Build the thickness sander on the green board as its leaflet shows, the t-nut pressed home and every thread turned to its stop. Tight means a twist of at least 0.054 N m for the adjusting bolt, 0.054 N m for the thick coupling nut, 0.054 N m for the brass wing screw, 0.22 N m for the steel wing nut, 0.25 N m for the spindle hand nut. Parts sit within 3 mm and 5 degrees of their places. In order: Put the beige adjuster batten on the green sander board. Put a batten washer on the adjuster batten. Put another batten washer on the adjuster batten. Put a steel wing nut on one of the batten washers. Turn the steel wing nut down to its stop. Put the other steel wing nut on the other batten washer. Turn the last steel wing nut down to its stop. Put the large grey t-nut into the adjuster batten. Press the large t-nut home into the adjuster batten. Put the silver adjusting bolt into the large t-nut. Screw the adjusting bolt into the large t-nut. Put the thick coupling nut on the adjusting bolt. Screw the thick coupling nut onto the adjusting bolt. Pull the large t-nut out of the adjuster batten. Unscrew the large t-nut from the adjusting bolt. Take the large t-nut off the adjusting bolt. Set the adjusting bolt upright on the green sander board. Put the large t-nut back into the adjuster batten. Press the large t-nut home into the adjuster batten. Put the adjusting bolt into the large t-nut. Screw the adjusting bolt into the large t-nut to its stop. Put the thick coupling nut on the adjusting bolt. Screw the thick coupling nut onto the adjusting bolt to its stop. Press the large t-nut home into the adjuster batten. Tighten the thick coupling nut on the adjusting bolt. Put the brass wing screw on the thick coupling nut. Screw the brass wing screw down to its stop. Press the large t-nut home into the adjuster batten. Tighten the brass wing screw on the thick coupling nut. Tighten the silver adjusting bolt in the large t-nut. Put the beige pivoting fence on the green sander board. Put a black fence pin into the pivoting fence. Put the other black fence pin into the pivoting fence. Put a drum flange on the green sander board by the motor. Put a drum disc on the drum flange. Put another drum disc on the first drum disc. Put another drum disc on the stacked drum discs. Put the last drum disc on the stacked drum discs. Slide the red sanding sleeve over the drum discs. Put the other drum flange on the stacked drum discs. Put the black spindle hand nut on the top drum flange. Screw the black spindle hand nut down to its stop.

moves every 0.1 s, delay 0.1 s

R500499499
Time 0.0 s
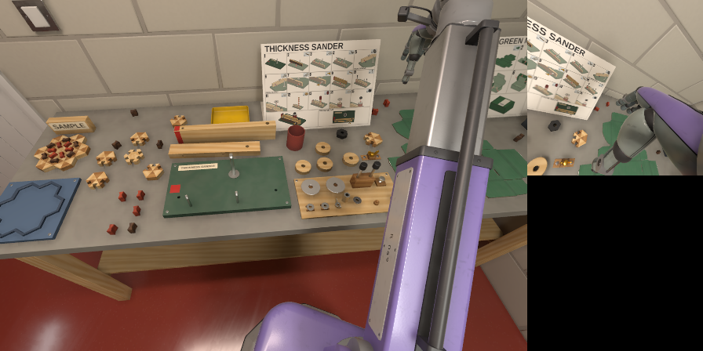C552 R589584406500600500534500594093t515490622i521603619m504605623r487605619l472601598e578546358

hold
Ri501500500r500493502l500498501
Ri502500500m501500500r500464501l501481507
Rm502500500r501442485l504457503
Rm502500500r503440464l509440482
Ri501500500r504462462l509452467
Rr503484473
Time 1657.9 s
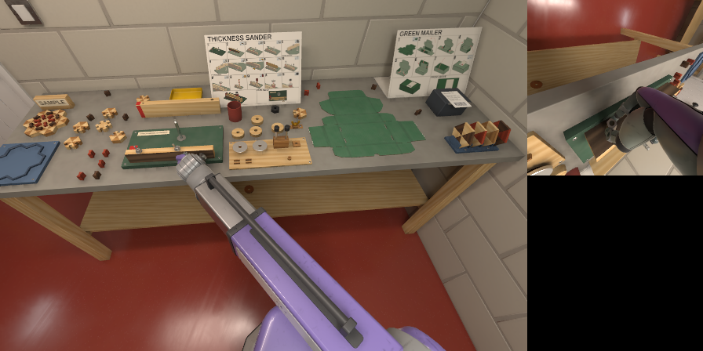C552 R436670400526539588418557500000t515536622i516563622m507533570r492529564l483531557e460629339

R501499501t500505498i500496499
R500499502t499500500i500499500r499500500
R500499503t500501500i501500500r500500501
Rt500501500i500499500r501500500
R501499502i500499500r500500499
R501499503r500500499
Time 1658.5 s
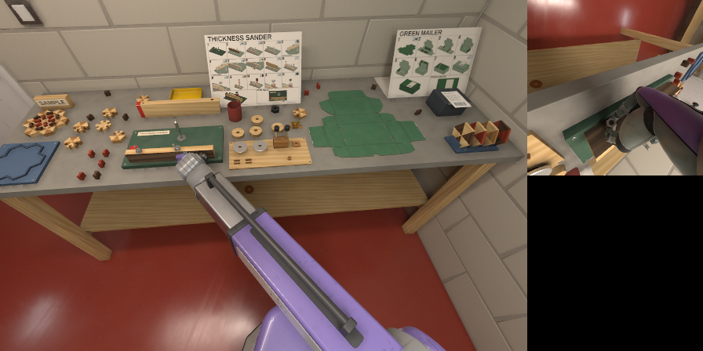C552 R436670401526539588418557500000t515535622i517564623m507533570r493529564l483531557e460629340

R501499503501500501500
R501498501500500504500
R502498499499500513500t500502499
R503498499498500523500
R504499499498500530500t500503499i500498500
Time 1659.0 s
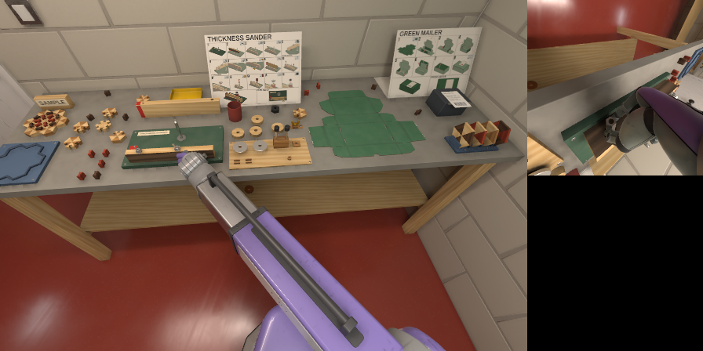C552 R436669402523541588414550499000t515534622i516564623m507533570r493529564l483531557e462629340

R504498499498500530500
R504498500498500520500
hold
Rt501503499
Ri500498500
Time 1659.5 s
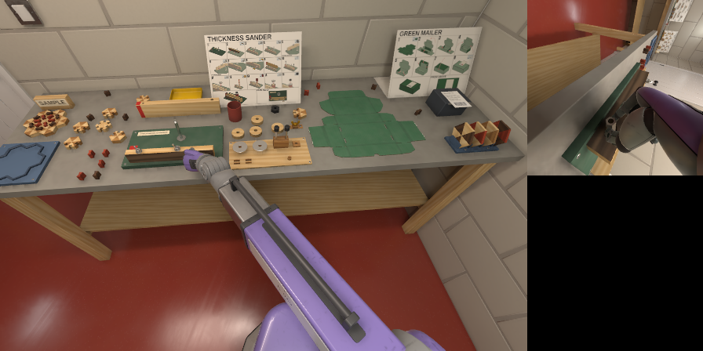C552 R436670402507550586401515499000t515535622i516564623m507533570r493529564l483531557e474633340

Rt501504499
Ri500497500
hold
hold
R501499498
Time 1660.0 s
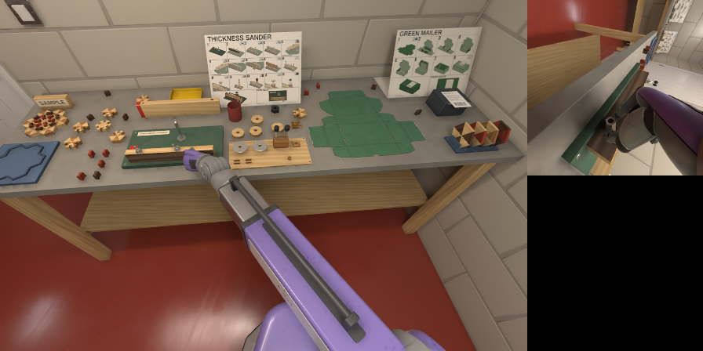C552 R436670402507550587401516499000t516535622i516564623m507533570r493529564l483531557e474633340

R501499496t500504499
hold
hold
hold
Rt501505499
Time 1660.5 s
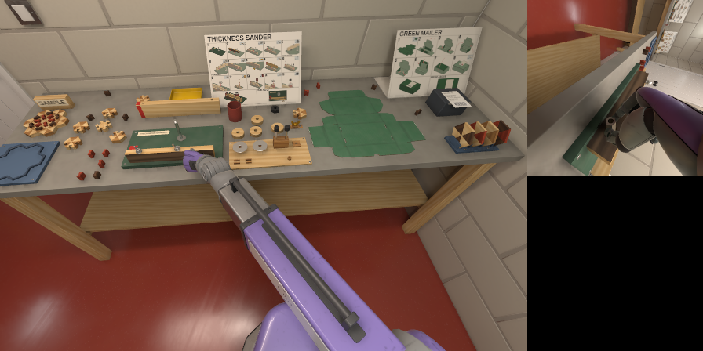C552 R436670401507550586401515499000t515535622i516564623m507533570r493529564l483531557e475633339

Ri501497500
Ri501496499
Rt500505498
hold
Ri499498500m499503516r499502513l499502514
